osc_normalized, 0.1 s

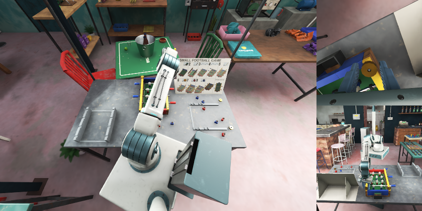R 201 -678 99, 1 0 -100, -100 -3 -1, 37. Base. Head -67 56. Camera -50 84 813, 22 -51 -83, -92 -39 0

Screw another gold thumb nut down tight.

[0.000, 0.002, 0.001, 0.002, 0.002, 0.346, 0.33, 0.000, 0.000, 0.000, 0.000, 0.000]
